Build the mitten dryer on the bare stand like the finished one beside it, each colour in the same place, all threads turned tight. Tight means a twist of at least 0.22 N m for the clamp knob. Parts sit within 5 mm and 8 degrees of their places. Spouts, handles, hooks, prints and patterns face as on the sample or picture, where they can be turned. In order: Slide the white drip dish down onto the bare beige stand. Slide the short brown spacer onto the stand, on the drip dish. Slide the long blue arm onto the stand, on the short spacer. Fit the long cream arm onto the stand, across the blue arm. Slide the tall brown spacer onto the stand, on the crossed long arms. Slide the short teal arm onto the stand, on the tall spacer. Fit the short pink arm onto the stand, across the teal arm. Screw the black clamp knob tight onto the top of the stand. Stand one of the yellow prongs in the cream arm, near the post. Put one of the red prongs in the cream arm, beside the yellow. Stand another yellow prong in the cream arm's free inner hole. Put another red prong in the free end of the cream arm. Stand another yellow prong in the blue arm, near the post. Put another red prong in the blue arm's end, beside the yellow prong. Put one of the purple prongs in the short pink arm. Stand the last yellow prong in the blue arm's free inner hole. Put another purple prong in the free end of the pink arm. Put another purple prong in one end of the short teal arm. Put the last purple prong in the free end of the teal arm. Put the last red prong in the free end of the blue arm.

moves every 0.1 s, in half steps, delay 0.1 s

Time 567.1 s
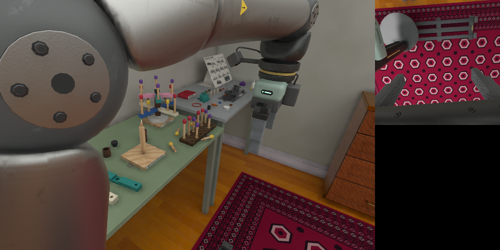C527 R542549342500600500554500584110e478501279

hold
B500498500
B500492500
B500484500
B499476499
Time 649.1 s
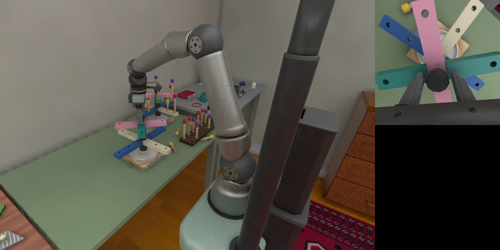C527 R451597457500600500532500405045e514507401

R500500500500394500500
R501500502500394500500
R500500500500394500500
R500500500499392498500
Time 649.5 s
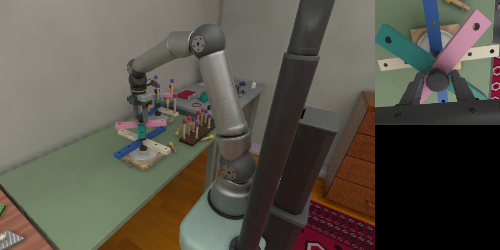C527 R451597457500600500591500459045e516507402

R500500500499394498500
R500500500498394501500
R500500500498394501500
R500500500500394500500
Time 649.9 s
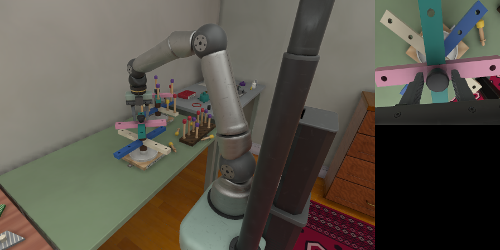C527 R451597457500600500592500540045e518507404

R500500500500392500500
R500500500500392500500
R500500500500394500500
R500500500500394500500e513502516
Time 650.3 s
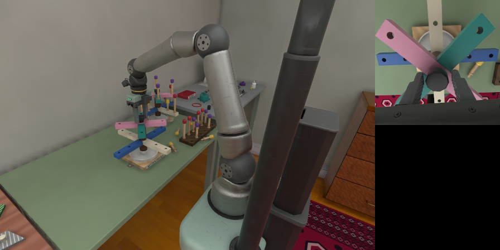C527 R451597457500600500533500595045e519507406

R500500500500394500500
R500500500500394500500
R499498498500392500500
R500500500500394500500
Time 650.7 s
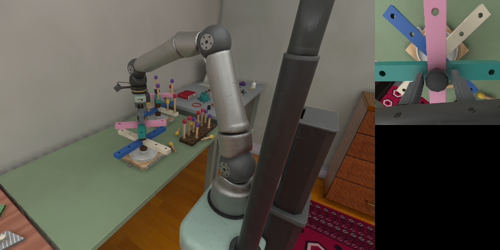C527 R451597457500600500453500588045e522508409

R501500502500394500500
R500500500500394500500
R500500500500394500500
R500500500500392500500
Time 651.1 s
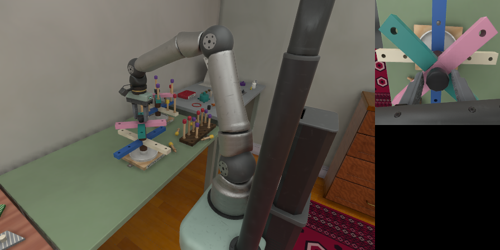C527 R451597457500600500403500525045e524508412

R500500500500394500500
R500500500500394500500
R500500500500394500500
R500500500500410500500
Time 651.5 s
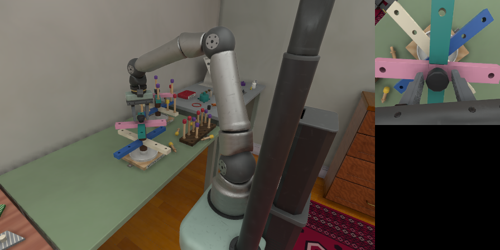C527 R451596457500600500416500446045e526509415

R500500500500452500500
hold
hold
hold
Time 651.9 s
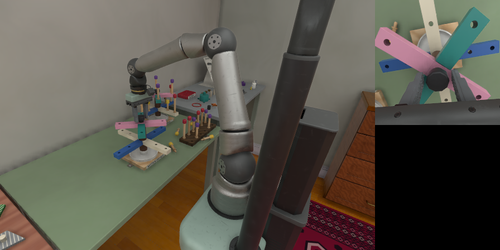C527 R451597457500600500437500422045e527509416

R500500500500500500460
R500500500500500500460
R500500500500500500463
hold
R500500500500518500500
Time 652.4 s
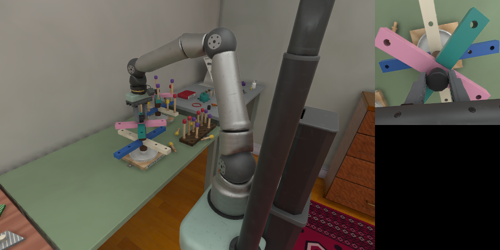C527 R451597457500600500437500422034e527509416

R500500500500560500500
R500500500500594500500
R500500500500606500500
R500500500500606500500
